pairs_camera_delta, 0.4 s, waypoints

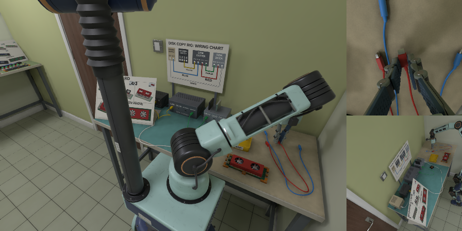R 563 128 928, 3 83 56, 100 -6 3, 15. Base. Camera 1527, -2 -83 -56

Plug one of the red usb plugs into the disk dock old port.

position x=-15 y=-69 z=-38 rotation rx=+0.1 ry=+1.9 rz=+1.5 grip=-7 | base forward=+0 left=+0 turn_left=+0.0
